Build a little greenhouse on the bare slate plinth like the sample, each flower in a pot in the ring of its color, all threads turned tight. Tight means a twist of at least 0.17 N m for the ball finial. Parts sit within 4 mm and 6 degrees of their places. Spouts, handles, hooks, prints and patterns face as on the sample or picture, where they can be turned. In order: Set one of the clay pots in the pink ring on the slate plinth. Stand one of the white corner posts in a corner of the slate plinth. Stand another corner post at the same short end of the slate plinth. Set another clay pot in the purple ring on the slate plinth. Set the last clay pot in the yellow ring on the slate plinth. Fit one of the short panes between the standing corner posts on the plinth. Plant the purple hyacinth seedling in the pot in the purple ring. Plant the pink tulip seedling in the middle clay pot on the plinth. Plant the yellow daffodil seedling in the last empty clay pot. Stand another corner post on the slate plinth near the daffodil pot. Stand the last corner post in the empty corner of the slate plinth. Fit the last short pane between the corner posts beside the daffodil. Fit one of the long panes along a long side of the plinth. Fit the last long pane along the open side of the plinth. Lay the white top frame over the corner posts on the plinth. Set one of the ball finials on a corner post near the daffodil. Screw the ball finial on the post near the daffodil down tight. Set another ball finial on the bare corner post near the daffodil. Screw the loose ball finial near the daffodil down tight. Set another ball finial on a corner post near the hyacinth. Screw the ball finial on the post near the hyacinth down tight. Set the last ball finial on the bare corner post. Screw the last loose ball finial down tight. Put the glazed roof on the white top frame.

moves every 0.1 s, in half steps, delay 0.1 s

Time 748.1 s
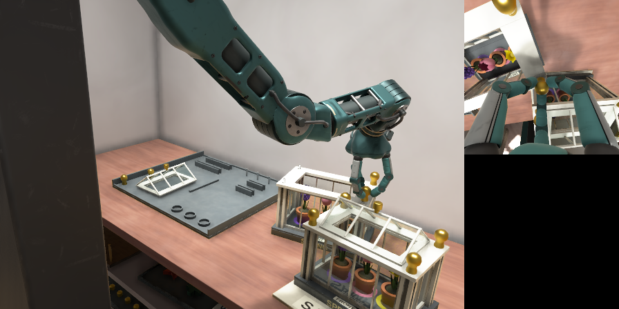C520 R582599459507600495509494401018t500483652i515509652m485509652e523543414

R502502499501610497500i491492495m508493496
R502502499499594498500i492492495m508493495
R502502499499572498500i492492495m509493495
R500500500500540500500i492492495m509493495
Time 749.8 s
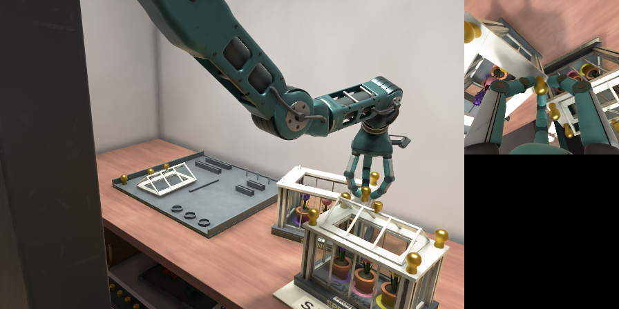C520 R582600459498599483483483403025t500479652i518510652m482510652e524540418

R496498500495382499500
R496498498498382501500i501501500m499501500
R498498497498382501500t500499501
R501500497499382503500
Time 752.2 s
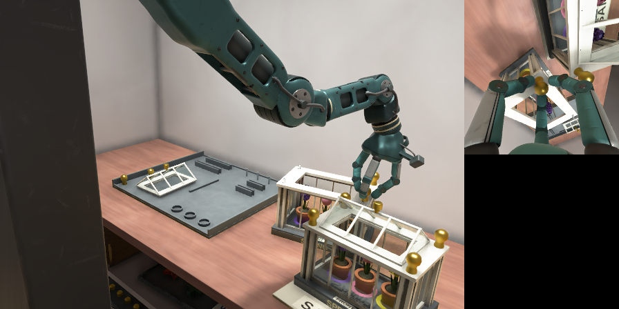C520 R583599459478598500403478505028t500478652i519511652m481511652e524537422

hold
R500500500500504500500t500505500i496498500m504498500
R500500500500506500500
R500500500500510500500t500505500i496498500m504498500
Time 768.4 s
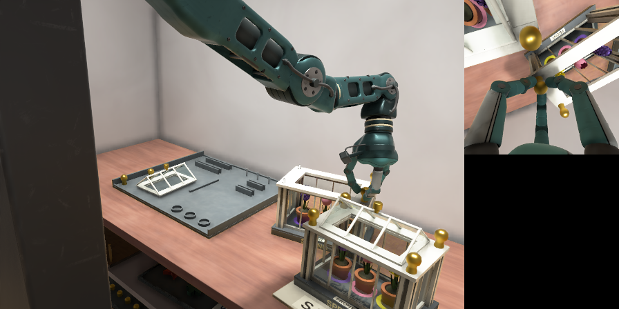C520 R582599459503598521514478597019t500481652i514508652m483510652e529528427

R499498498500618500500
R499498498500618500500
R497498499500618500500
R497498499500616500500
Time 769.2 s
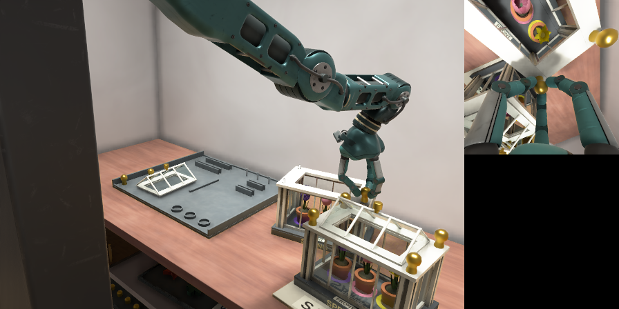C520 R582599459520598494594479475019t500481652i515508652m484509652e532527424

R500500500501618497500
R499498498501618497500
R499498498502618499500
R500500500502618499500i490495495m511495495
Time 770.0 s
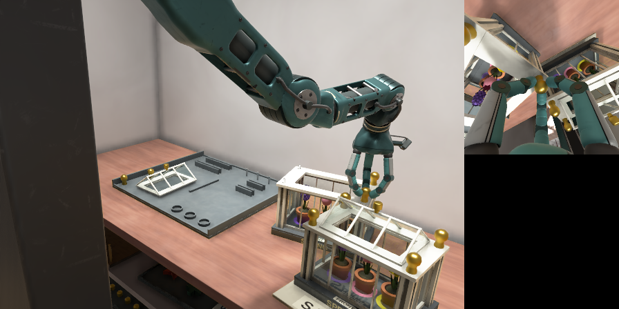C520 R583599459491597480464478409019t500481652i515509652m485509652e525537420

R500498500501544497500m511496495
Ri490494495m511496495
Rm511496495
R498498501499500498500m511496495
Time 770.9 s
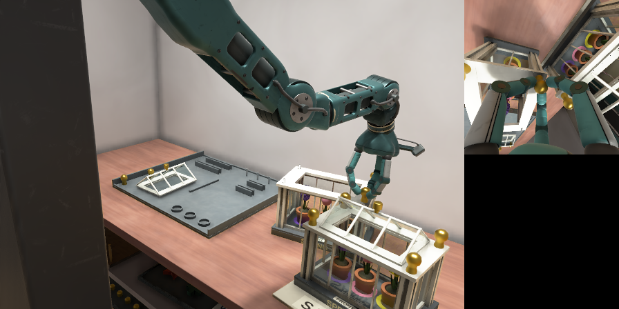C520 R583599459484597484434478429019t500481652i515509652m485509652e524539420

R498500501499472498500t500499500i501501500m499501500
R498500501499458498500t500498500i501501500m498501500
R498500501500444500500t500498500m498501500
R498500501500432500500i501500500
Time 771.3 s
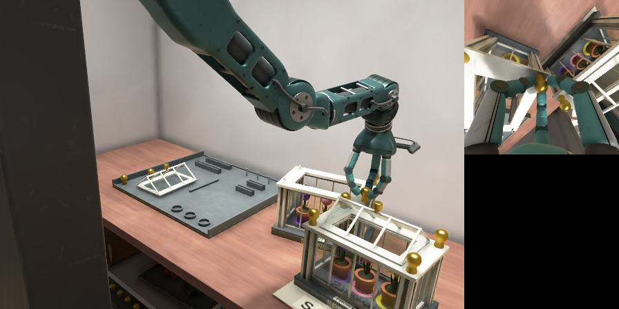C520 R582599459488597481448477418023t500479652i517510653m483510653e524538420

R500502500500412500500i500500499
R497502499500394500500t500501500i500500499
R498500501500384500500
R498500501500382500500
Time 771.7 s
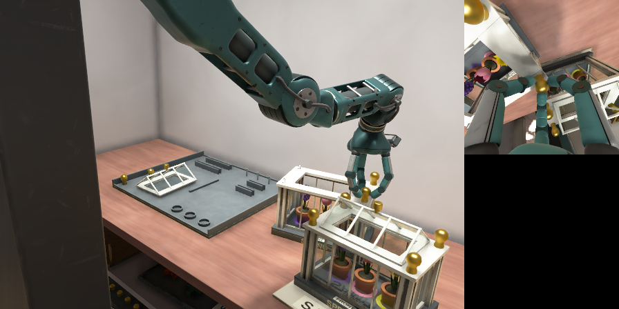C520 R582600459501597477505477403026t500478652i518510652m482510653e526536420

R497500499500382500500
R498498497500382500500
R499498498498382501500
R499498498498382501500
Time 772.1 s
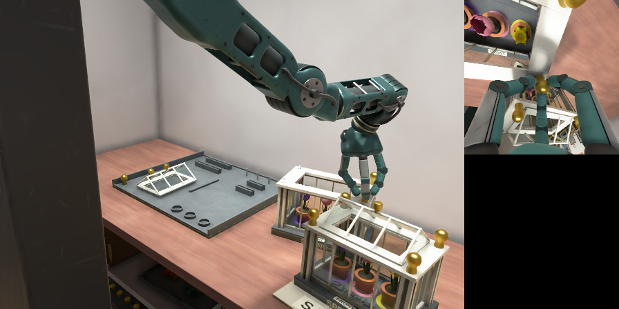C520 R582600459518597486576477440026t500479652i519511652m482510653e529532422

R499500498498382501500
R499500498500382500500
R501498497500382500500
R501500497498382501500i501500500m499501500
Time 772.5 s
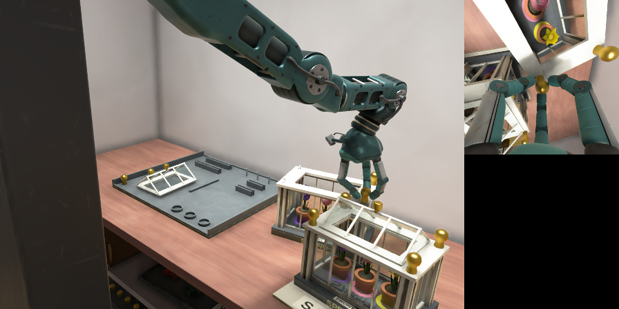C520 R582599459523597504595477518026t500479652i519511652m482510653e531527425

R501500497498382501500t500499500
R500500500498382501500
R500500500498382501500
R503500501499382498500
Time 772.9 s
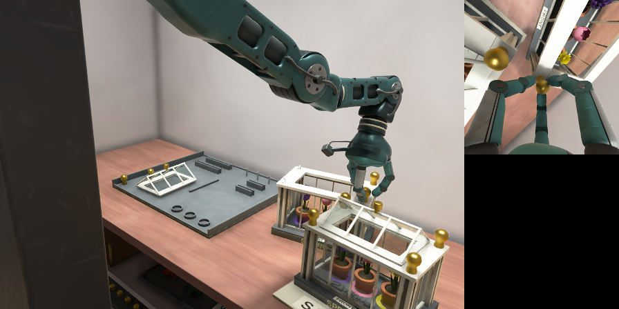C520 R582599458512597519550477584027t500478652i519511652m481511653e530527426

R503500501499382498500
R503500501498382501500
R501498502498382501500
R501500502500382500500
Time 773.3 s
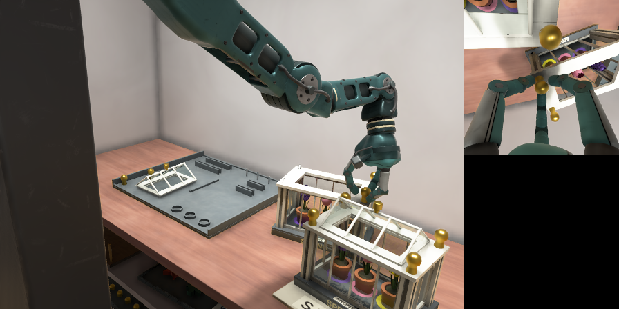C520 R582599459494597521470478593028t500478652i519511652m481511653e527532425

R501502502500382500500
R501500502499386498500
R501500502499400498500
R501500502499422498500
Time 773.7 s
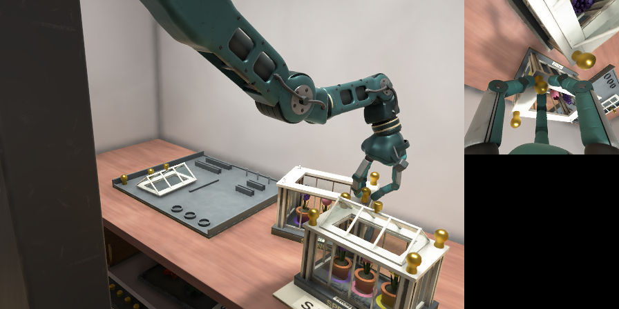C520 R582599459480598509411478539028t500478652i519511652m481511653e524536423

R500500500500456500500
hold
hold
R500500500
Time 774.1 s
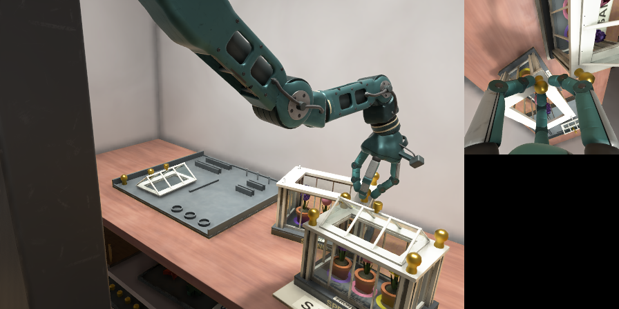C520 R582599459478598500402478504028t500478652i519511652m481511653e523538422

hold
Rt500502500i498499500m503498500
R500500500500504500500t500504500i496498500m505497500
R500500500500506500500t500504500
R499500498500510500500t500504500i496498500m505497500
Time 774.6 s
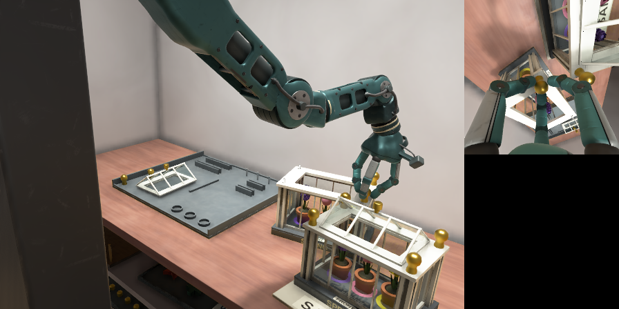C520 R583599459478598501403478506022t500480652i517510652m483510653e523538422

R499500498500516500500t500501500i499500500m502499499
R499500498500528500500t500503499i495497498m506497497
R499500498498540501500t500507496i492495495m510494494
R499500498498554501500t500509495i489494494m512493493
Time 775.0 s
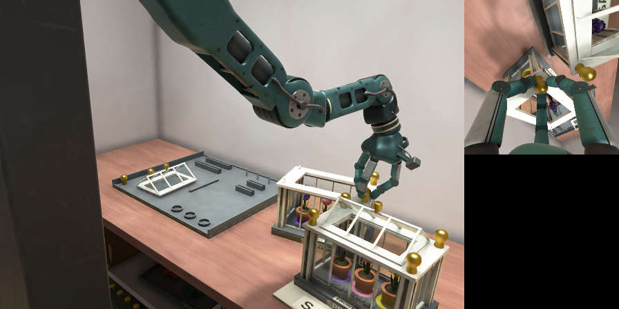C520 R582600459479598505405478521020t500481653i516509653m484509653e523538422

R499498498500568500500t500509496
R498498497500588500500
R498498497500604500500
R496498498500614500500i491495495
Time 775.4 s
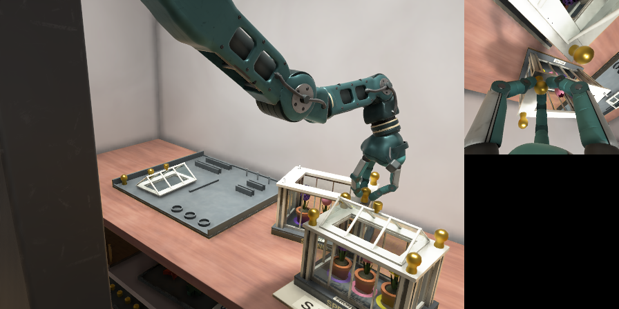C520 R582600459484598515430478567019t500481652i515509652m485509652e525535424

R496498498500618500500
R497498499498618501500
R497498499498618501500
R497498499500616500500
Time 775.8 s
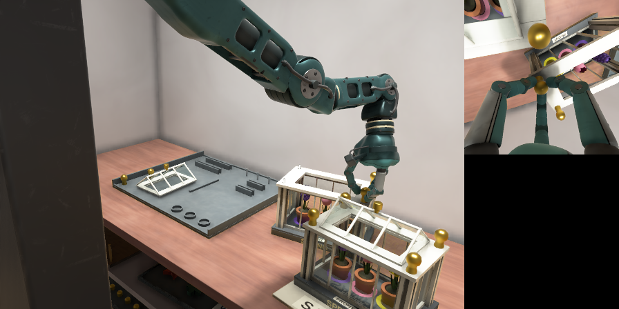C520 R582600459501598521503479598019t500481652i515509652m485509652e528529426

R497498499500618500500
R497496499500618500500
R498498501500618500500
R498498501500618500500
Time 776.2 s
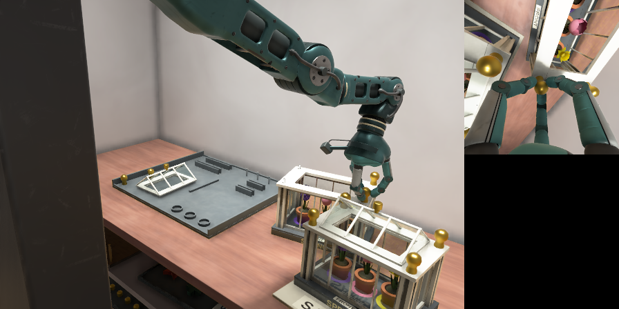C520 R582600459517598513575478562019t500482652i515509652m485509652e532524427

R498496501500618500500
R498498501502618499500
R499498503502618499500
R501498502502618499500
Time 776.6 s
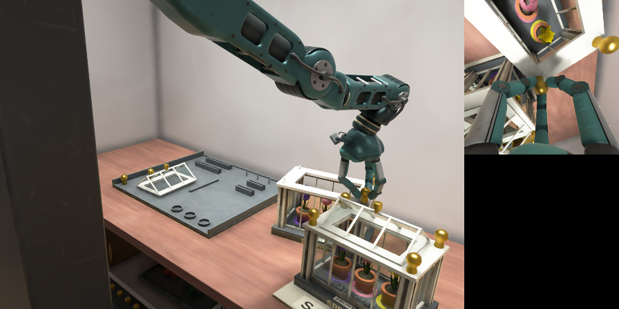C520 R582600459521598496596478484019t500482652i515509652m485509652e532525425

R501498502502618499500
R501498502501618497500
R501498502501618497500
R503498501501618497500
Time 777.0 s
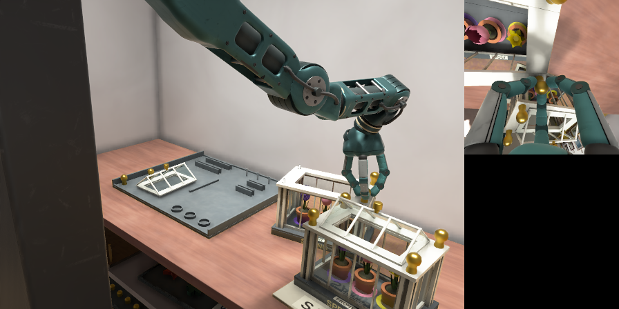C520 R582600459511597481552478418019t500482652i515509652m485509652e529531422

R502498499501618497500m510493494
R502498499501618497500m510493494
R502498499501614497500m510493495
R502496499501598497500i491494496m510493495
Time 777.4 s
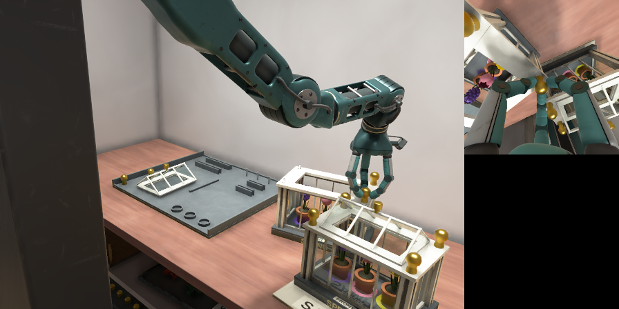C520 R582600459493597479473478406019t500481652i515509652m485508652e526537420

R502496499499576498500i491494496m510493495
R502498499498544497500m510493494
R500498500498516497500i491494495m510493494
Ri491494495m510492494
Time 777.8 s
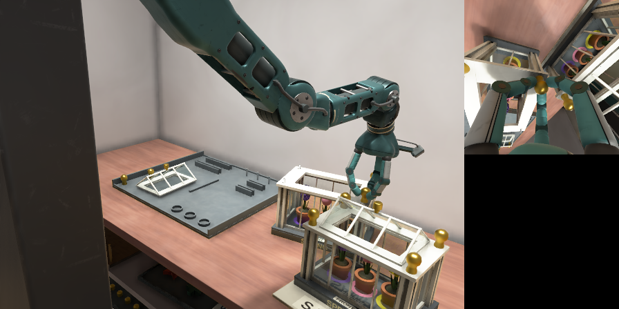C520 R582600459484597484434478428019t500481652i515509652m485508652e524538420

Rt500506497i494496497m506495496
Rt500505498i495497498m505496498
R500498500500494500500t500502499i498499499m502498499
R500498500500486500500t500499500i501500500m500500499
R500498500500474500500t500499500m499500500
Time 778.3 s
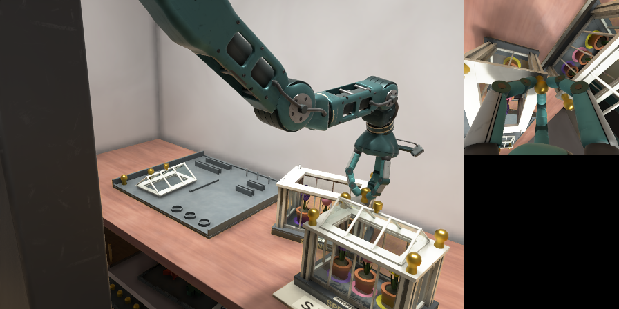C520 R582600459485598484435478427020t500481652i515509652m485509653e524539420

R498498501500460500500t500498500i501501500m499501500
R498498501500446500500t500498500i502501500m498501500
R498500501500432500500t500498500
R497500499500412500500t500499500i501501499
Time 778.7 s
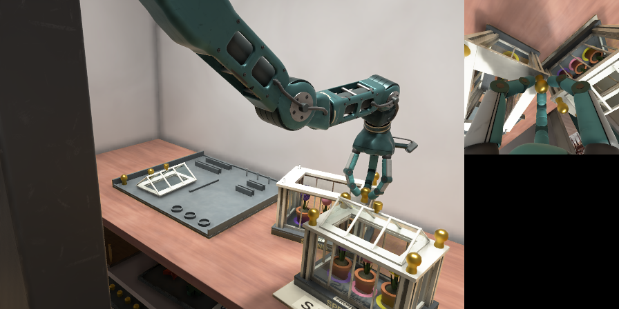C520 R582600459490598480457478412024t500479652i518510653m483510653e524538420

R497500499498394501500
R497498499500384500500m498501500
R497498499500382500500i501500500
R499500498500382500500i501500501
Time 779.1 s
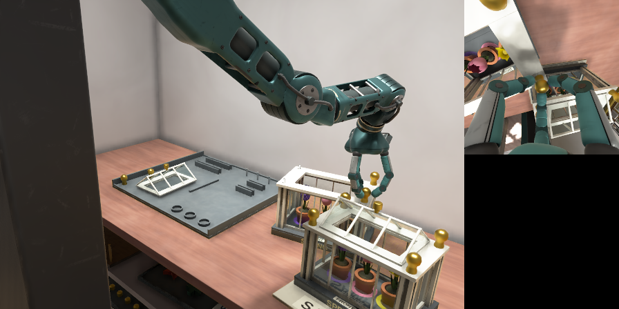C520 R582599459506597478525477406027t500478652i519511652m482510652e527535421

R499500498500382500500
R499500498500382500500
R499500498498382501500
R499498498498382501500
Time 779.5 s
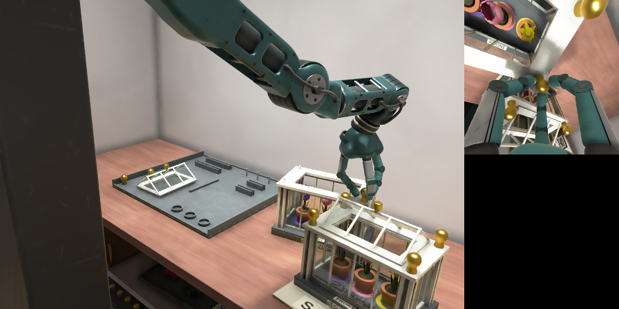C520 R582600459521597490587477457028t500478652i520511653m480511653e530530423

R499500498498382501500
R501500497500382500500
R501498497500382500500
R502498499500382500500
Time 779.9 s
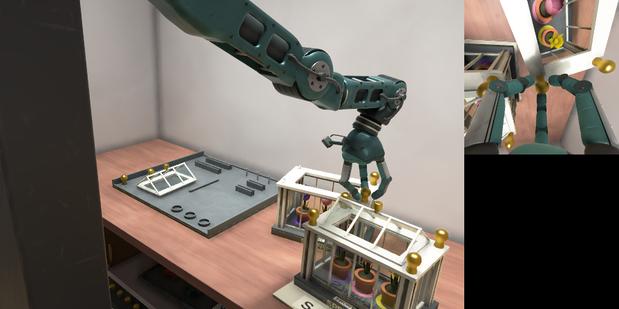C520 R582600458521597508590477538028t500478652i520511653m480511653e531526425

R500500500498382501500
R502500499498382501500
R502500499498382501500
R503500501500382500500
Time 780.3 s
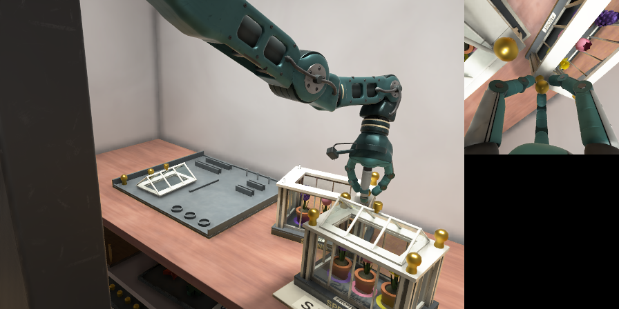C520 R583599458507597521531477592028t500478652i520511653m480511653e530527426

R501500502499382498500
R501500502499382498500
R501500502500382500500
R501500502500382500500
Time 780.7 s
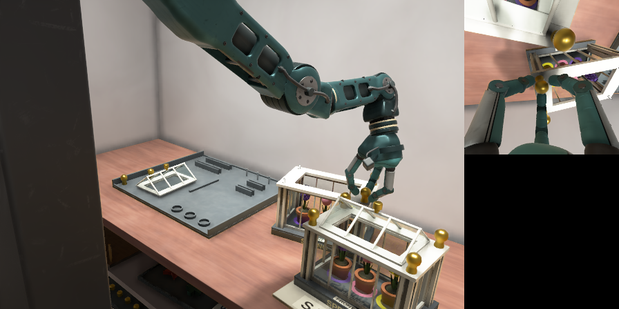C520 R583599459489598519451478584028t500478652i520511653m480511653e526533425

R501502502500386500500
R501500502499400498500
R501500502499422498500
R500500500500456500500
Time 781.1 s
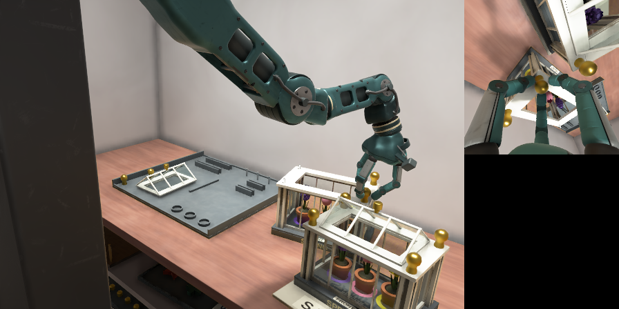C520 R583599459478597505405478523028t500478652i520511653m480511653e524537423

hold
hold
R500500500
Rt500503500i497498500m503499500
R500500500500504500500t500505500i495497500m504497500
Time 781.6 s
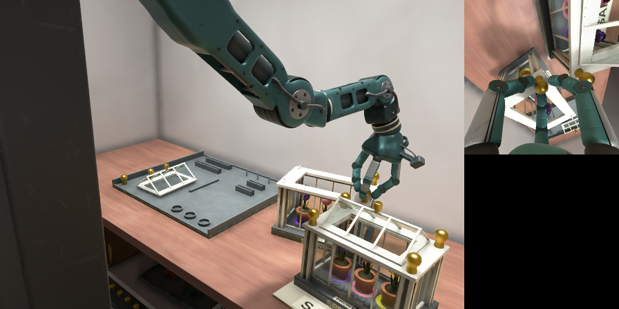C520 R583599459478597501403478504028t500478652i520511653m480511653e524538422

R500500500500506500500t500505500
R500500500500510500500t500505500i495497500m505497500
R499500498500516500500t500504498i495497497m505497497
R499500498500528500500t500511494i485491491m515492491
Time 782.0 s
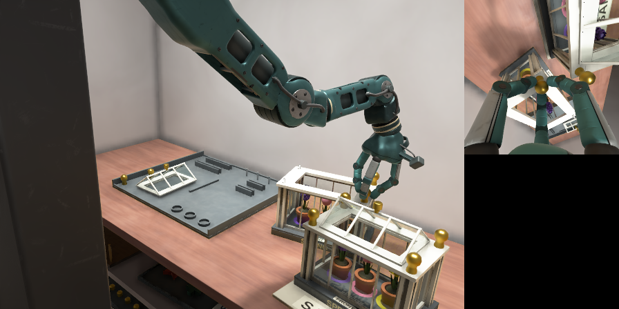C520 R583599459478598502403478508021t500482653i516509653m483510653e524537422

R499500498500542500500t500518490i477487484m523487484
R499498498500554500500t500520489i476486483m525485483
R499496498500566500500t500519490i476486484
R498496497500586500500
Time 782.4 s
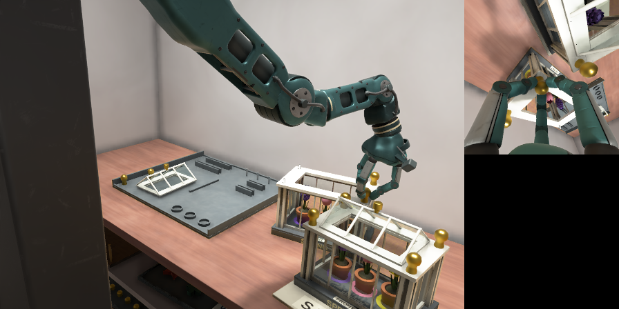C520 R583600459479598508409478535018t500483652i514508652m484509652e524537423

R496496498500604500500
R496496498500614500500
R496496498500616500500
R496496498501616502500
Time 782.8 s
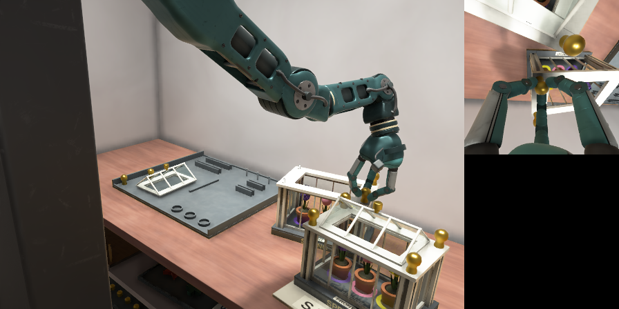C520 R582600459490598519453478586017t500483652i514508652m484509652e526533425

R497496499501614502500
R497496499500606500500
R497496499500594500500
R497496499500586500500
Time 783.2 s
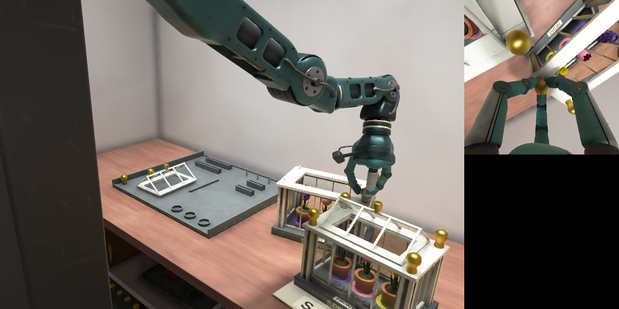C520 R582600459507598521530478593017t500483652i514508652m484509652e529528426

R497496499501582502500
R497496499501580502500
R497496499500580500500
R497496499502580499500
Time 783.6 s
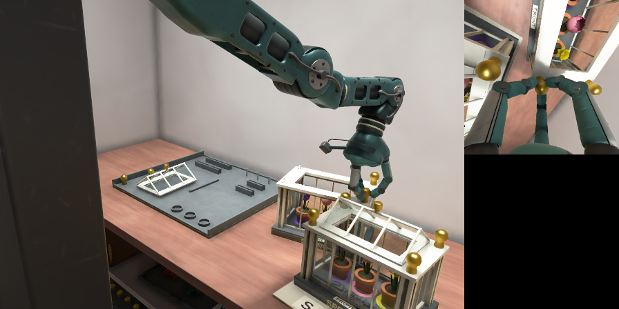C520 R582600459517598513577478560017t500483652i514508652m484509652e532525426

R497496499502580499500
R498496501502580499500
R498496501500580500500
R498496501502582499500
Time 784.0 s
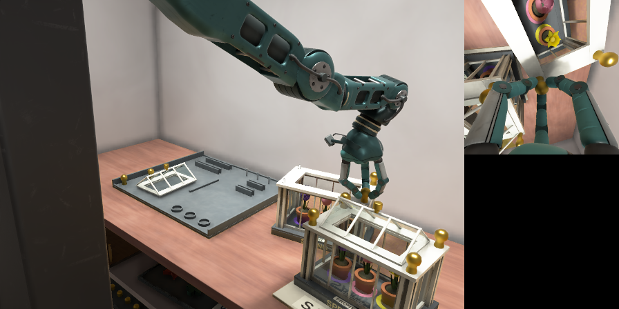C520 R582600459522598501597478508017t500483652i514508652m484509652e532526425

R498496501501582497500
R498496501501580497500
R498496501502578499500
R500496500502580499500
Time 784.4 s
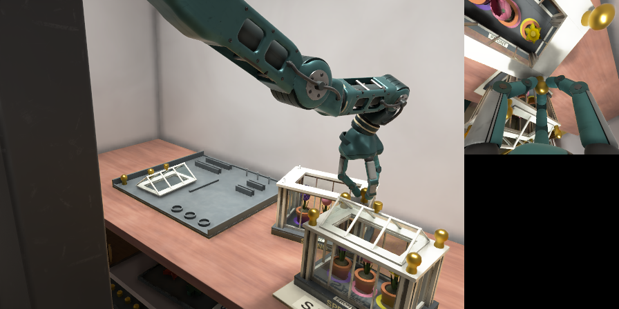C520 R582600459519597489586478453017t500483652i514508652m485509652e530529423

R500496500499580498500
R500496500499582498500
R500496500501582497500
R500496500501580497500
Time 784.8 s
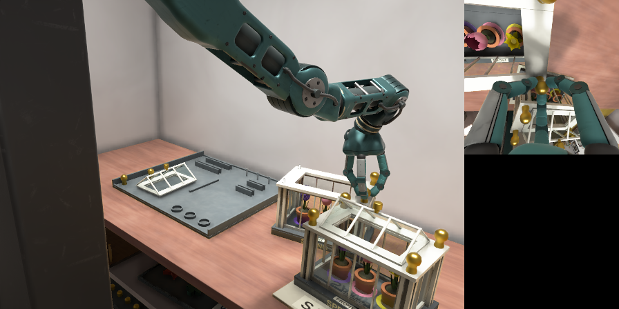C520 R582600459510597480547477415017t500483652i514508652m485509652e529533422

R500496500501582497500
R499496498501582497500
R499496498501582497500
R501496497499582498500
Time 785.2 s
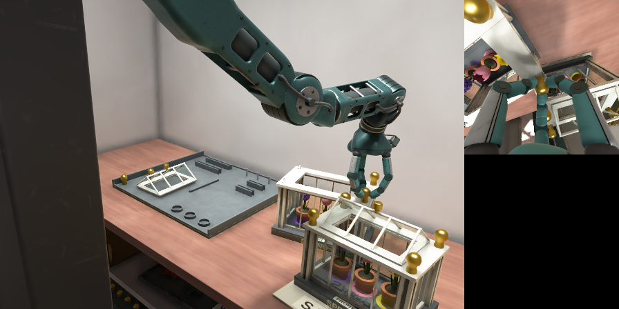C520 R583600459497598478493478403017t500483652i515508652m485509652e526536420

R501496497499580498500
R501496497498570497500
R502494496498554497500m521488486
R502494496499532498500i473484481
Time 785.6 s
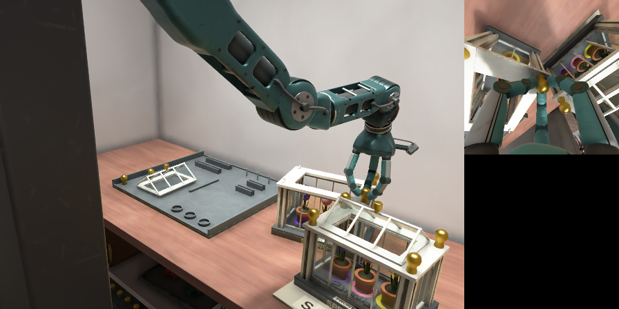C520 R582600459486597482444477420017t500483652i516509653m487508651e524538420

hold
hold
hold
Rt500510496i486492493m511494494
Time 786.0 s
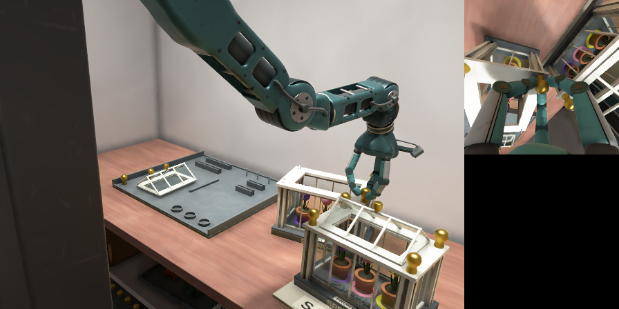C520 R582600459484597484434477428017t500483652i516509652m486508651e524538420

Rt500501500i499500500m501500500
Rt500499500i501500500m499500500
R501496497499502498500t500499499i501501499m499500499
Rt500499499i502501499m499500499
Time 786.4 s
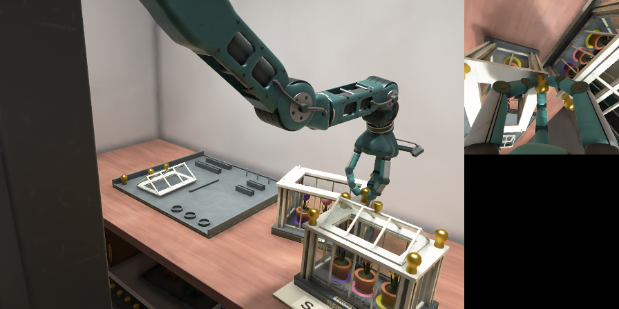C520 R582600459485597484434478428021t500481653i517510653m484509652e524538420

R500500500t500498499i502501500m499501499
Rt500495500i505503500m495503500
Rt500494500i504502500m494503500
Rt500497501m496502501
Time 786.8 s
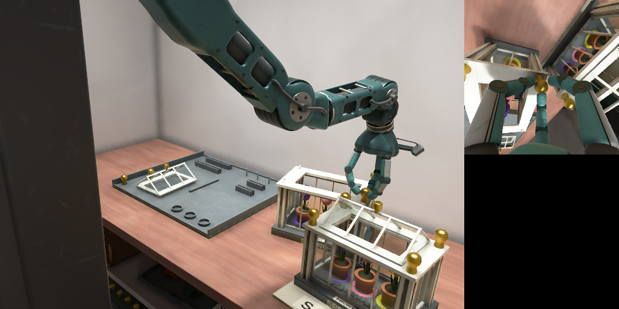C520 R583599459485598483434478429027t500478652i519511653m482510652e524538420

hold
hold
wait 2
R500488500
R500474500
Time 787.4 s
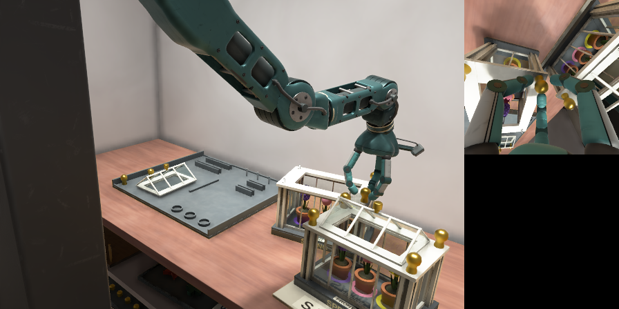C520 R583600459485597483434478429034t500475653i522513652m478513653e524538420

R500458500
R497452499
R500458500
R500472500
